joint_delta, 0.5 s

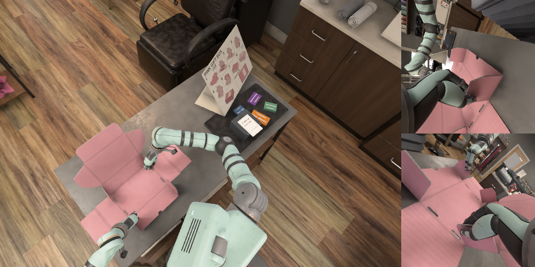R joints 58 43 -40 87 116 -89 -22, 517 -116 49, 1 0 -100, 1 100 0, 0, tips 12 35 104, 18 44 105, 7 45 104. L joints 52 68 -55 134 78 -57 -6, 394 116 63, 40 0 -92, 2 100 0, 0, tips 13 -35 104, 17 -44 105, 3 -44 105. Torso joints 237. Base. Camera 78 81 1252, 29 -36 -89, -73 -68 4

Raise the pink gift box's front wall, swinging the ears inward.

R493498500501493505495500t505533480i498479488m497489495 L611440451281861418370500t505468480i499520488m501512493 B500500500
